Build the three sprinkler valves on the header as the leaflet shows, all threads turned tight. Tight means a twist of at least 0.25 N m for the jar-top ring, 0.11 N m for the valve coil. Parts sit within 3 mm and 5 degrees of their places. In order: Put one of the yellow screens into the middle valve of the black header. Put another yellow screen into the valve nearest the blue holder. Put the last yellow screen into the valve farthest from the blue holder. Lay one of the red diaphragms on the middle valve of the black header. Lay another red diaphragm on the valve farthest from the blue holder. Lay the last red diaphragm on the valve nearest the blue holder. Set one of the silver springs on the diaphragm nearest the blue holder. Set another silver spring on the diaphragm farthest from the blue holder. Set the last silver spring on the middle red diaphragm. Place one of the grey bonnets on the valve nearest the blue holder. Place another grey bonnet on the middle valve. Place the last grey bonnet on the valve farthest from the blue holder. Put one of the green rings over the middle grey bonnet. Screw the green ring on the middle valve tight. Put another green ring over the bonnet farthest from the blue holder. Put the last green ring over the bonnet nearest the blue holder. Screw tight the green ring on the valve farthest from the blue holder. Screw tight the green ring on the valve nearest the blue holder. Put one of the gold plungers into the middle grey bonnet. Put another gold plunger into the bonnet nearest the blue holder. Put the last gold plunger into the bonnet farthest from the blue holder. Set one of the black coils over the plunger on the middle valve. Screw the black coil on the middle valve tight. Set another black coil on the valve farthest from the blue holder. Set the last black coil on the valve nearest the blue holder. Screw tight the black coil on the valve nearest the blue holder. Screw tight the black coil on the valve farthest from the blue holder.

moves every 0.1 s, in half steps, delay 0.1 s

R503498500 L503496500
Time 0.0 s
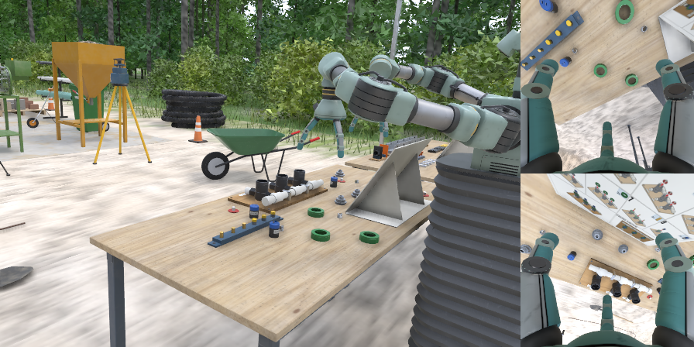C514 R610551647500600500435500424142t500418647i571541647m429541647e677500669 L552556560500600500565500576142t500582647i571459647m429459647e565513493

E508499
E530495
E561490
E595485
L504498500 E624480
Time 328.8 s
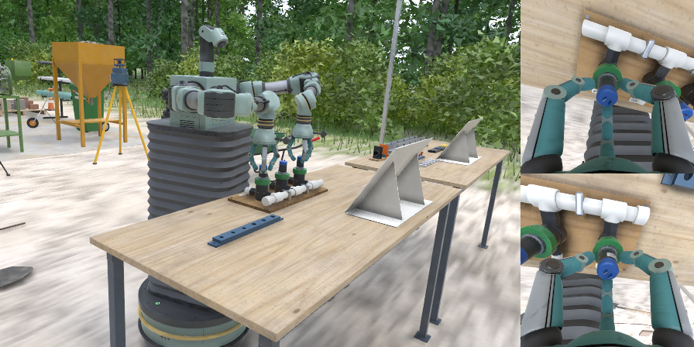C514 R505589624500600500420500440043t500471646i525514646m475515646e467526566 L546588674500600500525500403042t500529646i525486646m475485646e555512742

R499498503500356500500 L498498504500356500500
R499498503500354500500 L498498504500356500500
R498498501500354500500 L497498502500354500500
R498496501500356500500 L498498501499356498500
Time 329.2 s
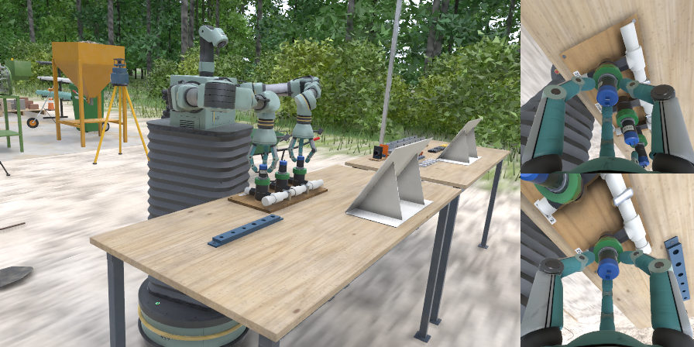C514 R505589624500600500494500400043t500471646i525514646m475515646e467520566 L546588675500600500590500457042t500529646i525486646m475485646e556516743

R498496501500356500500 L498498501499356498500
R499496503501356502500t500501500i499500500 L497498502500356500500i499500500
R499498503500364500500t500510500i492496500m508495500 L497498502498362501500t500491500i496502500m507504500
R499498503500374500500t500505498i494497498m506497498 L497498502500374500500m508505500
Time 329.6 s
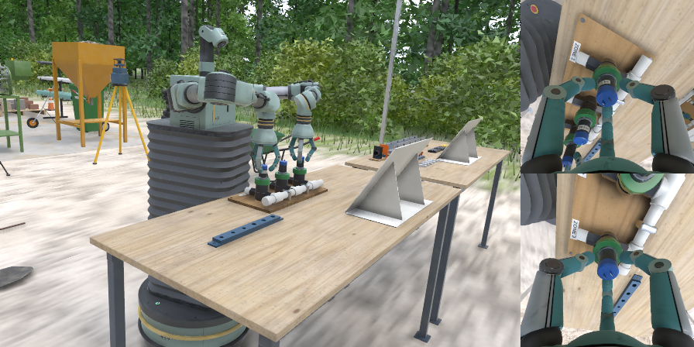C514 R505589624500600500573500431043t500471646i525514646m475515646e467515567 L546588674500600500591500541042t500529646i525486646m475485646e557522743

R498498501500408500500t500501500i500500501m500500501 L499498503500410500500t500496500i496502500m503502500e501516497
Rt500503501i497498501m499501501 L497498502500450500500t500498500i496502500m503502500
Rt500502501i498499501m498501501 Lt500501500i496502500m499500500
R498498501500496500500t500504500i496498500 Lt500499499i498501499m502501499
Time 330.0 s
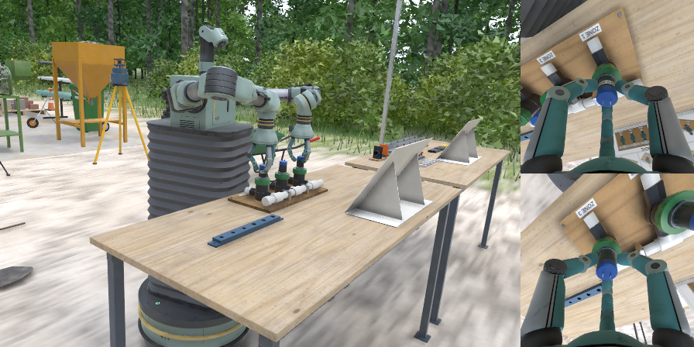C514 R506589624500600500599500484034t500476646i521512647m478513647e467512568 L546589675500600500552500585030t500522646i521488646m480488646e557525744

Rt500511495i486492493m515491493 Lt500491496i490506494m512507494
Rt500516492i480488488m523487489 Lt500489495i487507493m515508493
R498496501500502500500t500511494i485491491m515491493 Lt500487495i485509492m517510492
R498496501500530500500t500512495i485491492 L498496501500528500500t500485493i481511489m521512488
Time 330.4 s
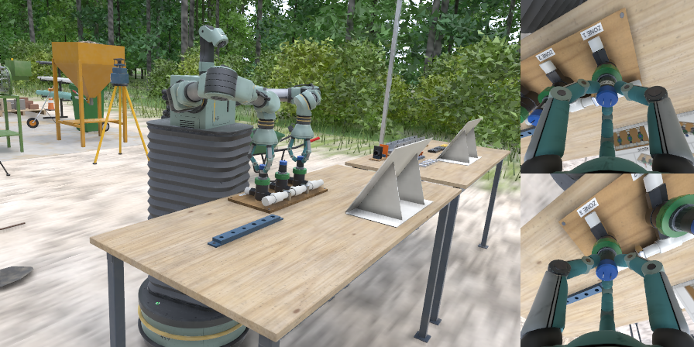C514 R506589624500600500599500486025t500480646i517510646m482511645e467512568 L546589675500600500551500586025t500520645i518490645m481489646e557526744

R497494502500566500500 L498494501500566500500t500485493
R497496502500606500500t500513494i484491491m514492493 L498494501500606500500m520511489
R497496502500630500500t500512494 L498494501500630500500i482510490
R497496502498642501500i485491492 L498494501500642500500t500486494m519510490
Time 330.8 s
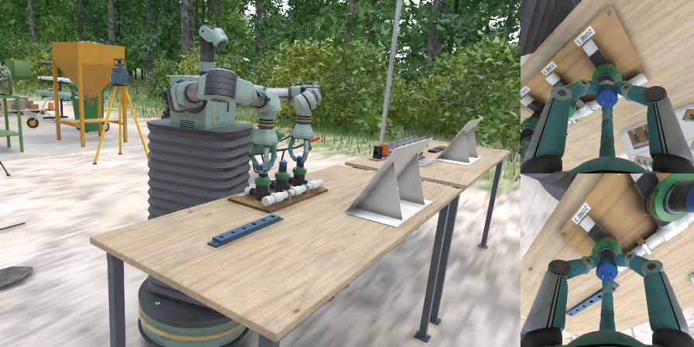C514 R506589624500600500590500456025t500480646i517510646m482511645e467514567 L546589675500600500575500566024t500519645i517490645m482490645e557523744

R497496502498646501500t500513494i483490491m515490493 L498496501500648500500t500485493i480511489m521511488
R497496502500648500500t500515493i481489489m517489491 L498494501500648500500t500483491i478513487m524513486
R497496502499650498500t500517492i478488487m519487489 L498494501500648500500t500481490i476514485m526514484
R495496503500650500500 L498494501500648500500m525514484
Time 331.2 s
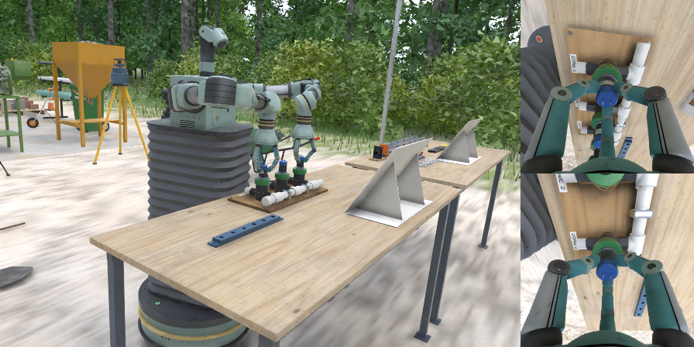C514 R506589623500600500525500403025t500480646i518509646m483511645e467519566 L546589674500600500599500485024t500519645i517490645m482490645e557518743

R496496505500650500500t500516492i479488487m518487489 L497494502500650500500i477513486m525513485
R496496505500648500500i480489488m517488490 L497494502500650500500t500482491m524513485
R496494505500648500500 L497494502500650500500
R496494505500648500500 L497494502500648500500
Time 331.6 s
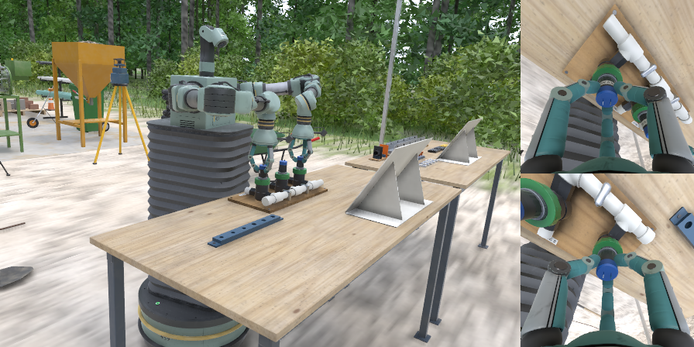C514 R506589623500600500440500420024t500480646i518509646m483511645e467525566 L546589674500600500551500414024t500519645i517490645m482490645e556513742

R496496505500648500500 L497494502500648500500
R496496505500648500500t500515493m516488491 L498494504500648500500
R498496504500648500500 L498494504500650500500t500483492i478512487m524512486
R499494506500650500500 L498494504500648500500
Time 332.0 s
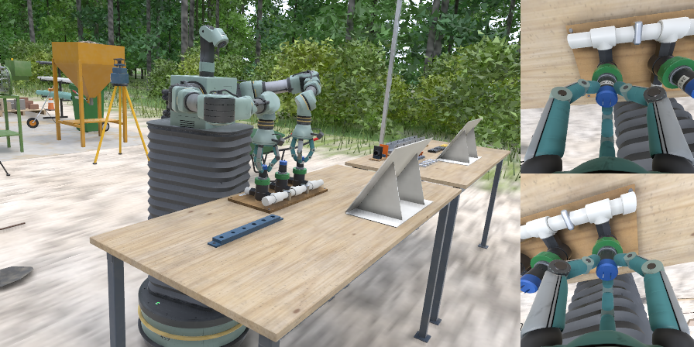C514 R505589623500600500400500497024t500480646i518509646m483511645e467531565 L546589674500600500465500406024t500519645i517490645m482490645e555509741

R499494506500650500500 L498494504499648498500
R499496506500650500500i481490490m515488491 L498494504500648500500
R499496506500648500500 L499494503500650500500t500484492i479512488m523512487
R499496506498648501500 L499494503500650500500
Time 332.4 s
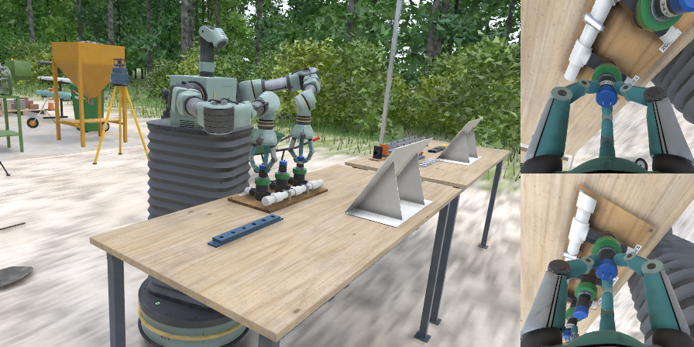C514 R505589623500600500435500576024t500480646i518509646m483510645e467538566 L546589674500600500405500469024t500519645i517490645m482490645e554506740

R500496504498648501500t501513494i483491491m514490492 L499494503500648500500t500485493i481510489m520510489
R500496504498630501500t500506498i492496497m507495497 L499496503499630498500t500493497i491505496m510505496
R499496503499602498500t500500499i501500500m500501500 L499496503499602498500t500501500i501500500m500499500
R499496503499548498500t500499500i502501500m499501500e501504502 L499496503500548500500t500501500i501499500m499499500
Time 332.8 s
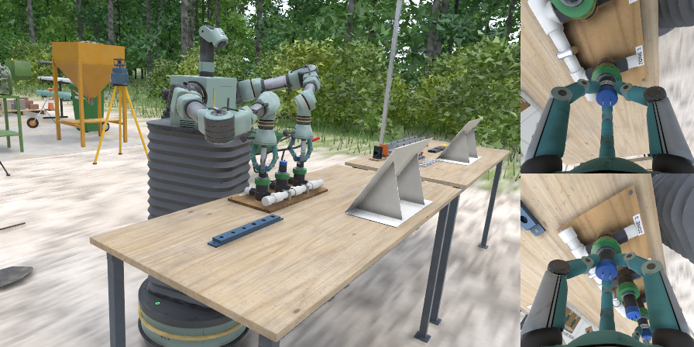C514 R505589624499600500517500599025t500479646i518509646m482510645e468545567 L546589674500600500415500553025t500520646i518490645m482490646e553503739

R499496503500492500500t500498500i502502500m498501500 L498496501500492500500t500502500i502498500m498498500
R499496503500434500500t500497500i503502500m497501500 L498496501500436500500t500503500i503498500m497498500
R497498502500394500500t500495500i505504500m495503500 L497498502500396500500t500506500i505497500m495497500
R497498502500370500500t500495499 L498498504500372500500t500507500
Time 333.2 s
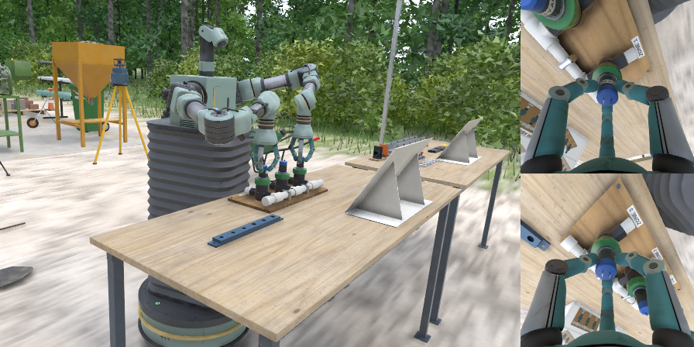C514 R506589624500600500524500597031t500475647i520511646m480512646e468544567 L546589674501600500420501560031t500523646i520488646m479488646e553503739

R497496502500362500500t500497500i503503500m496502501 L499498503500362500500t500504500
R498496501500360500500 L498498501500358500500e504514502
R498496501500360500500 L498498501498358501500
R498498501500360500500 L498498501497358499500
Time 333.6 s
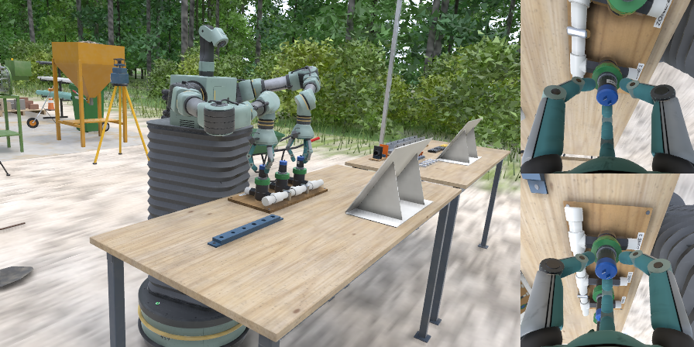C514 R505589624500600500448500585041t500471646i525514646m475514646e467537566 L546589674500600500401500485041t500529646i525486646m475485646e554505740

R498498501500360500500 L499498503499360498500i501500501
R499498503500362500500i501500500 L499498503500360500500
R498496501500364500500e499472498 L499498503500364500500
R498496501500364500500 L499498503500364500500
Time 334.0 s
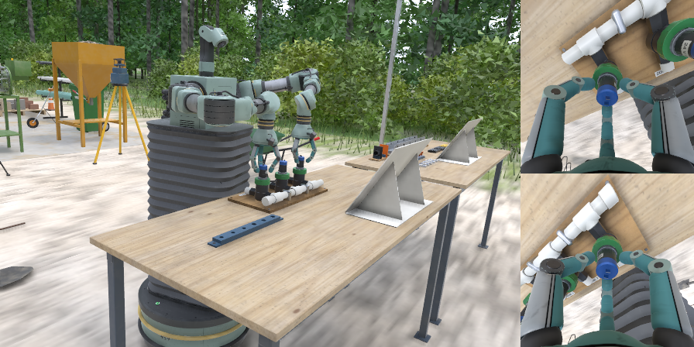C514 R505589624500600500402500518042t500471646i525514646m475514647e467531566 L546589674500600500446500416042t500529646i526486647m475485646e555508741

R498496501500362500500 L499498503500362500500
R498496501500360500500 L499498503500360500500
R498498501500358500500 L499498503499360498500
R498498501501358502500 L497498502499360498500
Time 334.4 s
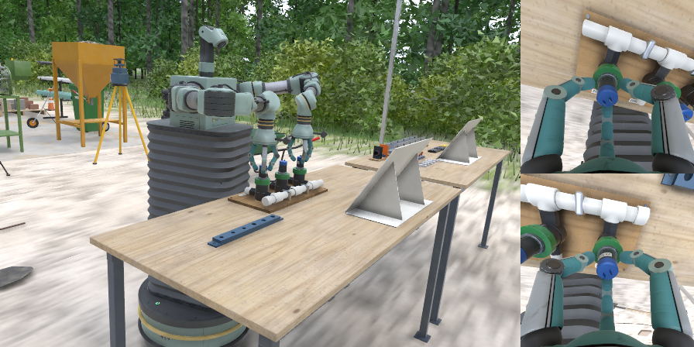C514 R505589624500600500420500439042t500471647i526514646m475514647e467525566 L546589674500600500526500403042t500529646i526486647m475485646e555512742

R499498503500360500500 L497498502500358500500
R499496503500360500500 L497498502500358500500
R499498503500360500500 L499498503500358500500
R498498501500358500500 L499496503500360500500
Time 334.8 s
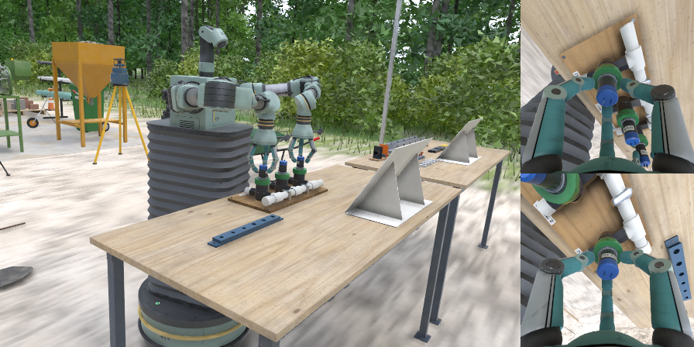C514 R506589624500600500493500400042t500471647i526514646m475514647e467520566 L546589674500600500590500455042t500529646i526486647m475485646e556516743

R498498501500360500500t500501500m501500500 L497498502500360500500i498500500
R498496501500366500500t500505500i492496500m504498500 L497498502500366500500t500492501i495503500m507504501
R499496503500376500500 L497498502499376498500t500491501i495503500m508505501
R499496503500408500500t500505500i496498500m504497500 L498496501499408498500t500495500i495503500m504503500
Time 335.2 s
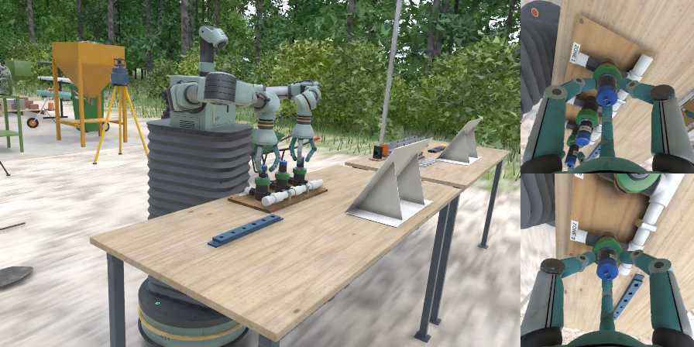C514 R506589624500600500569500428039t500473647i524514646m476514647e467515567 L546589675500600500593500537039t500527646i524486647m476486647e557522743

R499498503500448500500t500505500i496498500m504497500 L498498501500448500500t500498499i498501499m502501499
R498498501500480500500t500501500i499500500m501500500 L499498503500480500500t500495498i494503497m506504497
Rt500507497i490494496m510495496 Lt500492497i491505496m510506495
Rt500513494i483490491m517491491 Lt500492497i491505496m511507495
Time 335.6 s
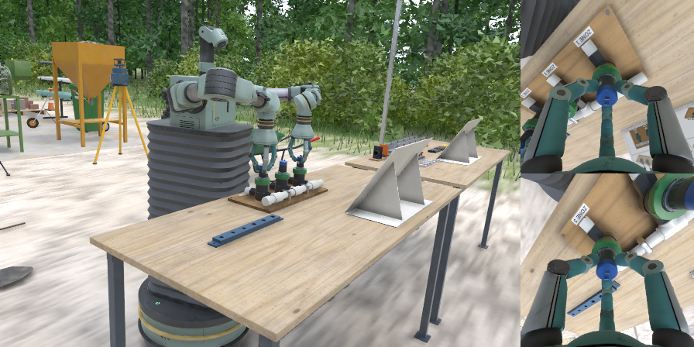C514 R506589624500600500593500462029t500478647i519511647m480511647e467513568 L546589674500600500570500571028t500521646i519489646m481488647e557524744

Rt500515493i481489489m519489489 Lt500491496i488507494m513509493
R497496502500524500500 L497496502500522500500t500490496i487507494m514509493
R497496502500558500500 L497496502500558500500
R497496502500594500500m518489490 L497496502500596500500t500491496i488507494
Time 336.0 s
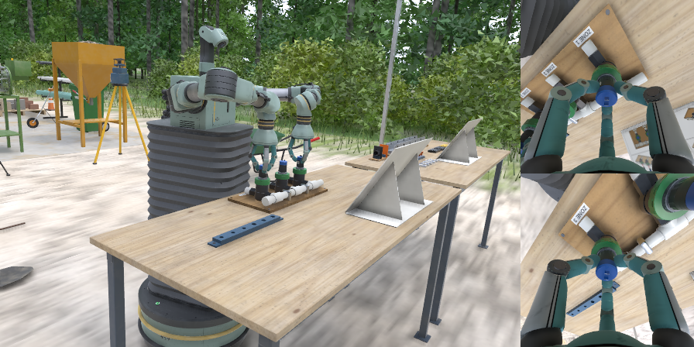C514 R506589624500600500592500460024t500480646i517509646m482511646e467513568 L546589674500600500572500569025t500519646i518489646m482489646e557524744

R497496502500620500500t500514493i481489489m518488490 L498496501500620500500m514507494e498468497
R497496502500632500500t500515493m519488489 L498496501500632500500
R497496502500638500500t500516492i479488487m520487488 L498496501500636500500i489507495
R495496503500638500500 L498496501500638500500t500490495i487508493m516508492
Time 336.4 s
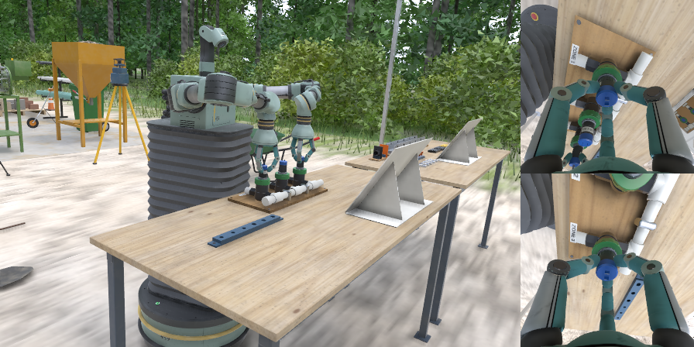C514 R506589623500600500549500413024t500480645i517509646m483511645e467517567 L546589674500600500599500512025t500520646i518490646m481489646e557519743

R496496505500638500500m519487488 L498496501500638500500t500488494i486508492m517509491
R496494505500638500500 L499496503500638500500t500487494i484509491m518510490
R496494505500638500500 L498496504500638500500m518510490
R496494505500638500500t500524486i469483477m528480479 L498496504500640500500t500479489i474515483m528515482
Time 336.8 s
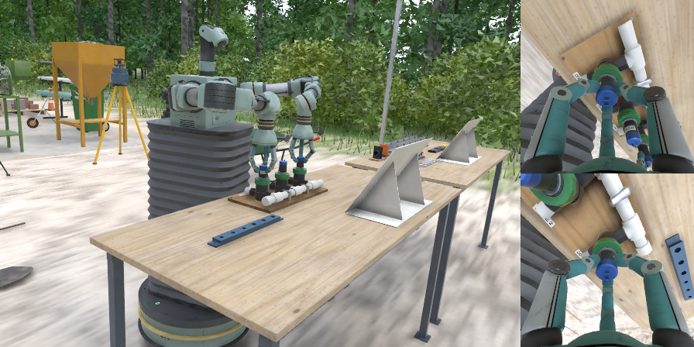C514 R506589623500600500469500405024t500480645i517509646m483511645e467522566 L546589674500600500576500435025t500519646i518490645m482489646e556515742

R496496505500638500500t500526484i467482474m530479476 L498496504499640498500t500476486i470517479m532517477
R497496507500640500500t500527484i466482474m530479476 L498496504499638498500t500476486
R497496507500640500500i467482474 L499496503499638498500
R497498507500638500500t500527484i466481474 L499498503500638500500
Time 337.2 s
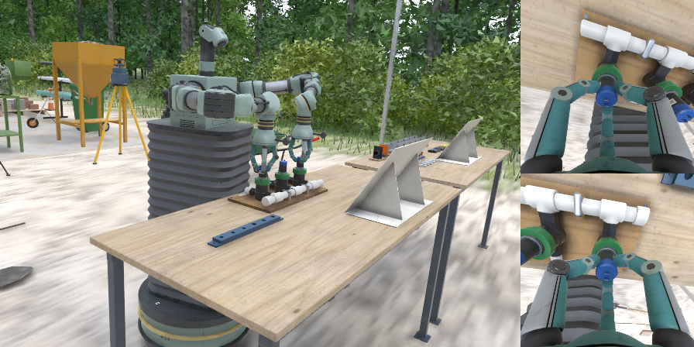C514 R505590623500600500409500459023t500480645i516509645m483510645e467528565 L546589674500600500503500400023t500518645i517490645m483490646e555511742

R499500506500638500500 L499500503500640500500
R499502506500638500500 L499502503500640500500
R499506506500638500500 L499506503499638498500
R499508506500638500500 L499508503500638500500
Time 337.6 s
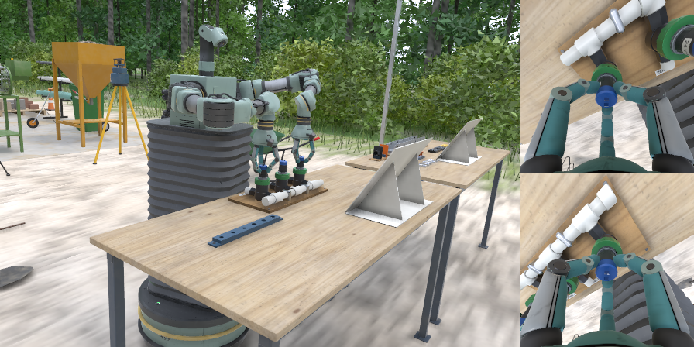C514 R505590623500600500408500540023t500480645i516509645m483510645e467534565 L546590674500600500428500431023t500518645i517490645m483490645e555508740

R500510504500638500500 L499510503500638500500t500476486i470518478m532517477
R500510504500634500500 L499510503500634500500
R500510504501626502500 L499510503500626500500i469518477m533517476
R500510504501612502500m530478476 L499510503500612500500m534516476
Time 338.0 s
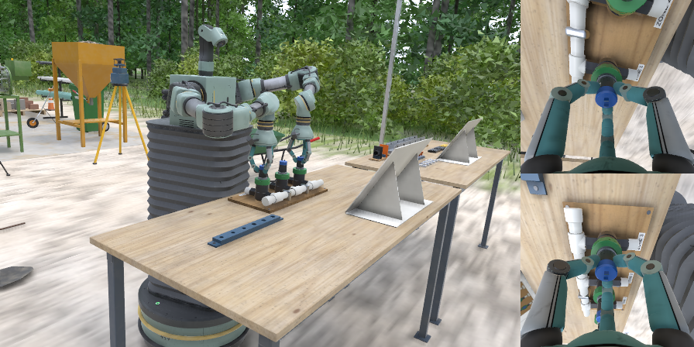C514 R505590624501600500467500594022t500480645i516508645m484510645e467541566 L545590674501600500400501505023t500518645i517489645m482491645e554505739

R499510503501598502500 L499510503501598502500t500475486i471520478m535514476
R499510503498582501500i465483473m528476476 L500508504501584502500t500475485i473522478m538511475
R495510503499568503500i462487473m524474477 L500508504500570500500i477525479m540508475
R493510504501556502500i460490473m521471478 L500508504500556500500i479528479m541506475
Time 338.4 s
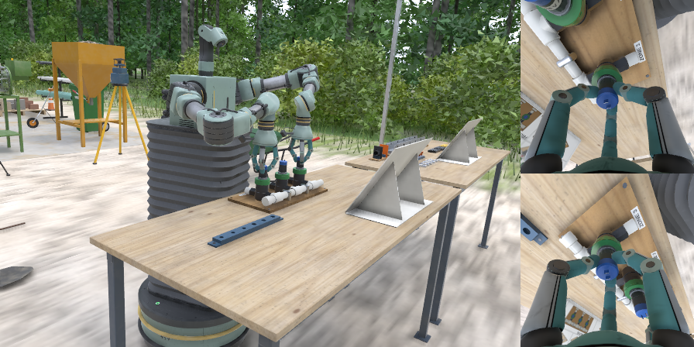C514 R506590623501600500527500596023t500480645i521503645m489514644e467546567 L545590674500600500421500562023t500518645i511484644m478497645e553503738

R492510505501546502500t501527484i458492473m518470479 L502508506500546500500i482530480m541504475
R491510508501532502500i460489474m524477477 L503508505500532500500i484532481m542502476
R496508505500518500500i465490477m527476476 Lt499476486i487534481m543500476
Rm528475475 L501506502t499476485i486537480m540498478
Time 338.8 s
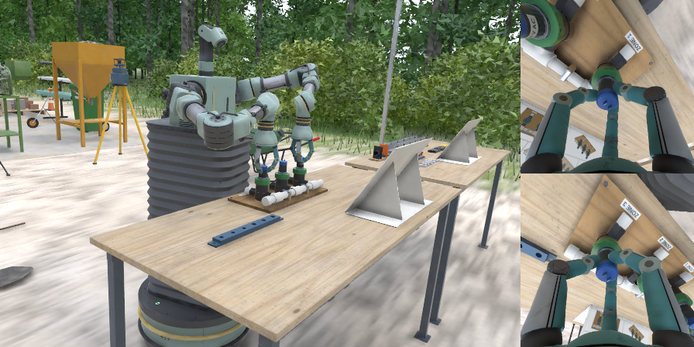C514 R506590623500600500554500584022t500480645i519500644m489515644e467549568 L545590674500600500442500581023t500518645i508481643m479499644e553503738

R498506504 L497506499500504500500t499476486i486538480m537495480
Lt499476486i486538480m536493481
Rt500527484i464493478m526473476 Lt499477487m535494482
R498506504500514500500 Lt499488495i492520493m519499493
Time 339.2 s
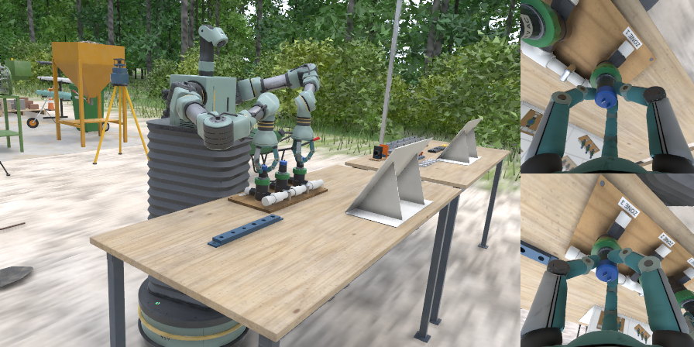C514 R506590623500600500557500582023t500481645i520499643m490516643e467549568 L546590675500600500444500583022t500518645i510482643m482500643e553502739

R498506504501536502500 L496504500t500501500i499500500m500501500
R498506504501552502500 L496502500t500501500i501499500m499499500
R496506505501556502500i464495478m524471476 L496500500t500502500i503499500m499497500
R497506507500548500500i463497478m521470477 L497494502t500503500i504499501m498496500
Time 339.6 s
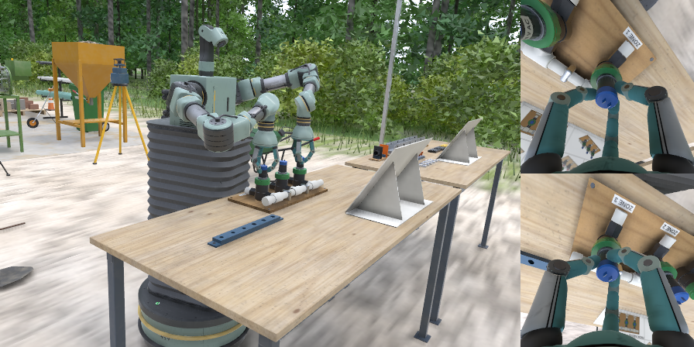C514 R506591623500600500573500568023t500481644i520496643m494518642e467551568 L546590674500600500445500583027t500521646i510480644m479501644e553502738

R497504507500538500500t500525485i463499479m518469478 L497486502t500506500i508499501m495493501
R497504507500526500500i464502481m515468479 L497474502500496500500t500507501i510503502m493491502
Rt500524486i465503483m514467481 L498462504500492500500i510504502m496488502
Ri466505483m512466481 L498452504500486500500i507504502m499492502
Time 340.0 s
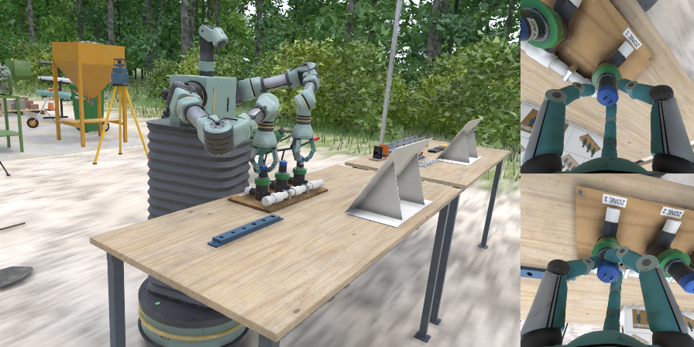C514 R506591623500600500586500551023t500482644i519494642m497519641e467553569 L546588674500600500444500583039t500528646i519481645m474492645e553501738

L499446503498480501500m501496501
Ri467506484m511464481 L499450503498478501500i502501500
Ri467507485m511463481 L499456503500478500500i501501500
L498470504i501501500
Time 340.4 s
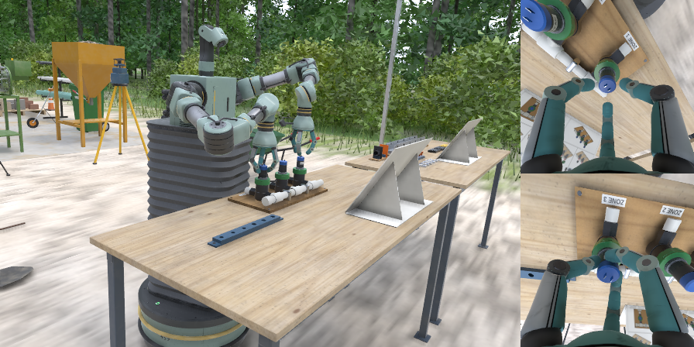C514 R506591623500600500586500550023t500481644i519494642m497519641e467553569 L545579674500600500435500576042t500529647i524484646m474486647e551497740

Ri467509486m510462481 L498482504500492500500m500499500
Rm509461480 L498494504
Ri467510486m509460480
hold
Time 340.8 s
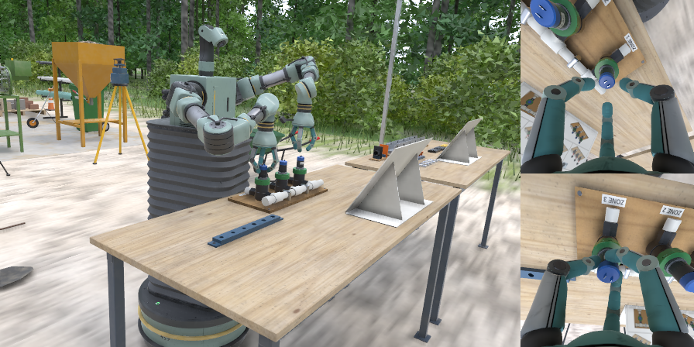C514 R506591623500600500586500550023t500481644i519494642m496519641e467553569 L545577674500600500431500573043t500529647i525485647m474485647e550494741

Ri467512487m508459480
R498502508500502500500
Rt500518491i475508491m512469484 L499498506t500505500i505498500m496498500
Rt500505498i493501498m504491497 L500494514500496500500t500509500i508496500m493496500
Rt500499500i501500500m499500500 L499490529500492500500
R498498508t500498500i501502500m498501500 L499484550499486498500
R497494507t500498499i502503500m496501500 L498480572499484498500
